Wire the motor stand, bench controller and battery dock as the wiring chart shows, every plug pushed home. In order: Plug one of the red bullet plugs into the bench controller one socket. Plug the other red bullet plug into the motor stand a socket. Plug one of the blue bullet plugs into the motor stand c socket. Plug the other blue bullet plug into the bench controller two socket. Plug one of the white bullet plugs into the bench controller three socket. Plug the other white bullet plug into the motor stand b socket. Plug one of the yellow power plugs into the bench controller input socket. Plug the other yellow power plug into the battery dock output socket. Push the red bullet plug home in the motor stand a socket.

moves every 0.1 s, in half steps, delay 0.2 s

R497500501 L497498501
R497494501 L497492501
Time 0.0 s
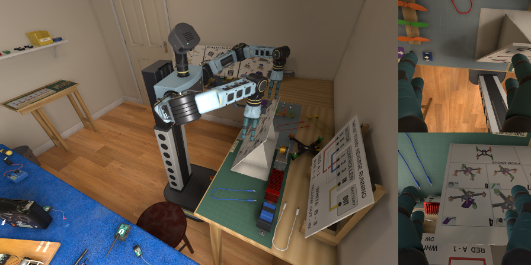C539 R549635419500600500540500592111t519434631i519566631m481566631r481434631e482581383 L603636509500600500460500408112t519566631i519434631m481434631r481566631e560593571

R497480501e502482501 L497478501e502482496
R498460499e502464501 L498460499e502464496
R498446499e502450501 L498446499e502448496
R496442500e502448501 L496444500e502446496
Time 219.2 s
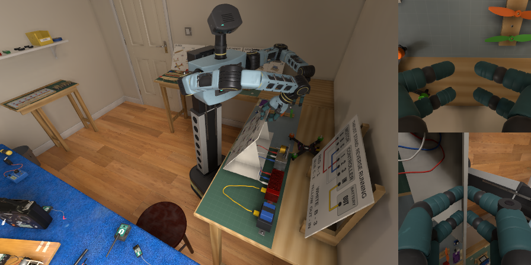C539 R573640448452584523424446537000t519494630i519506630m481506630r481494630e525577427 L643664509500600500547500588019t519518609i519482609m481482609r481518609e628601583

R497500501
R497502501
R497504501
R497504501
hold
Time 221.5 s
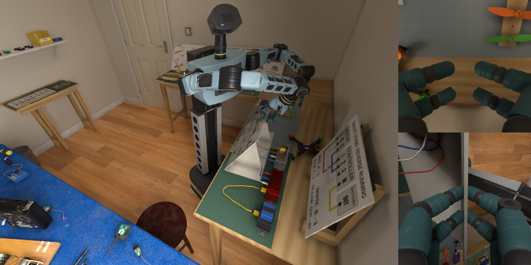C539 R573642448452585523424447537000t518494630i519506630m481506630r481494630e525577427 L643664509500600500547500588019t519518609i519482609m481482609r481518609e628601583

R497498501
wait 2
Rm500460460
Rt500526482i500459455m500461460r500538469
Rm500460460r500538468
hold
Rm500461461
Rt500521486i500465466m500466470r500532476
Rt500507496i500485490m500486491r500512493
Rt500497500i500503500m500503500r500497500
Rt500495500i500505500m500505500r500495500
Rt500493500i500506500m500506500r500494500
Rt500484501i500517501m500517501r500483501
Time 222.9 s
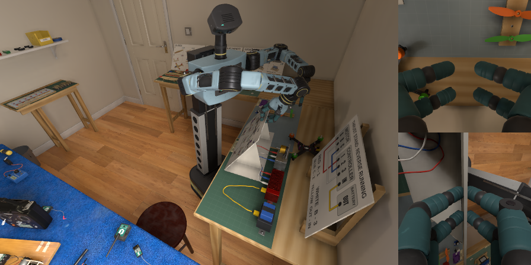C539 R573642448452585523424447537000t518493630i519507630m481507630r481492630e525577427 L643664509500600500547500588019t519518609i519482609m481482609r481518609e628601583

Ri500515501m500515501r500485501
R496500500t500490501i500511501r500489501
hold
hold
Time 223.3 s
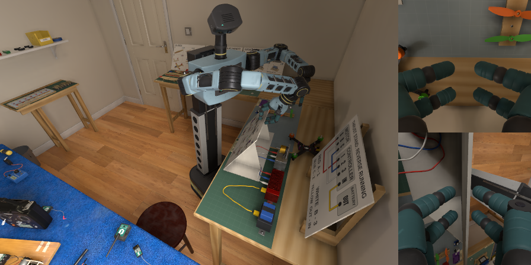C539 R573641448452585523424447537025t518479630i519520631m481520631r481479631e525577427 L643664509500600500547500588019t519518609i519482609m481482609r481518609e628601583

hold
Rt500501500m500499500r500501500
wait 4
R498498499
R506484496499502497500r500499500
R514466493498502495500
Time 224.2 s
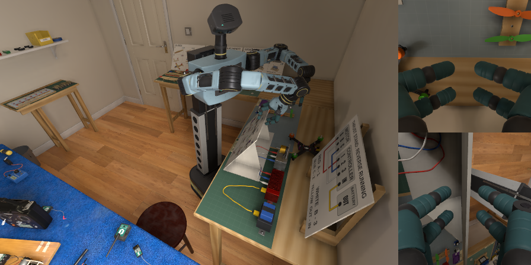C539 R573642448452585523424447537032t518476631i519525631m481524631r481476631e525577427 L643664509500600500547500588019t519518609i519482609m481482609r481518609e628601583

R520452489496500494500
R518446489495500491500
R503444488493500490500
R483444490494500489500
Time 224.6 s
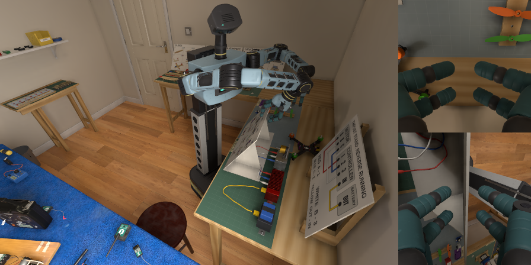C539 R576636446454586522423449538032t518476631i519525631m481524631r481475631e526576428 L643664509500600500547500588019t519518609i519482609m481482609r481518609e628601583

R451446493494500489500
R422448497494500489500
R406452499492500488500
R403454500492500488500
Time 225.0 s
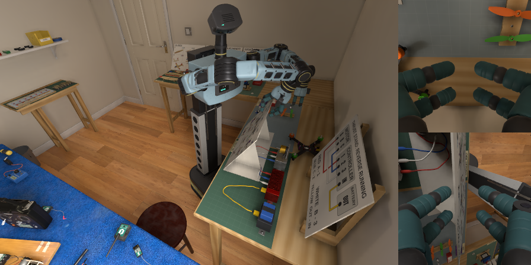C539 R573626444461590519419456540032t518476631i519525631m481524631r481475631e520569427 L643664509500600500547500588019t519518609i519482609m481482609r481518609e628601583

R416460501495500491500e411460484
R433468502496500494500
R458480501
hold
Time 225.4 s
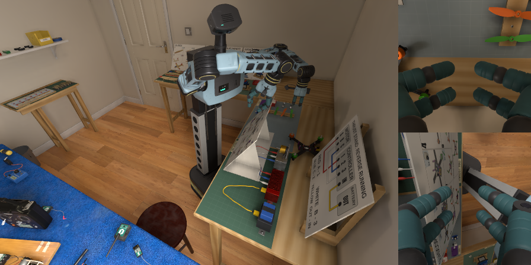C539 R556618444468594515416465542032t518476631i519525631m481524631r481475631e499559421 L643664509500600500547500588019t519518609i519482609m481482609r481518609e628602583

hold
hold
hold
hold
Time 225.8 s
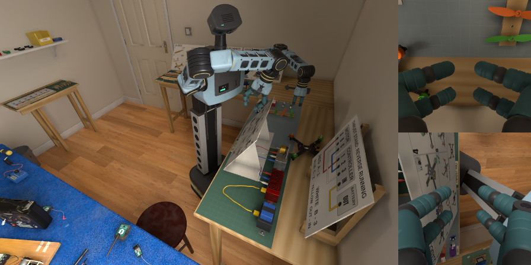C539 R554617444468594514416465542032t518476631i519525631m481524631r481475631e497558421 L643664509500600500547500588019t519518609i519482609m481482609r481518609e628602583

hold
hold
hold
hold
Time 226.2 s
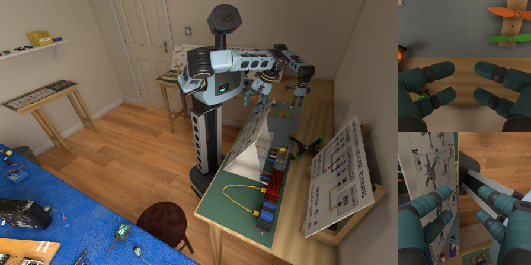C539 R554617444468594514416465542032t518476631i519525631m481524631r481475631e497558421 L643664509500600500547500588019t519518609i519482609m481482609r481518609e628602583

hold
hold
hold
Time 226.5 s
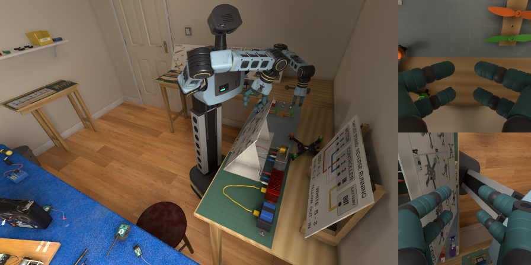C539 R554617444468594514416465542032t518476631i519525631m481524631r481475631e497558421 L643664509500600500547500588019t519518609i519482609m481482609r481518609e628602583

hold
hold
hold
hold
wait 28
done
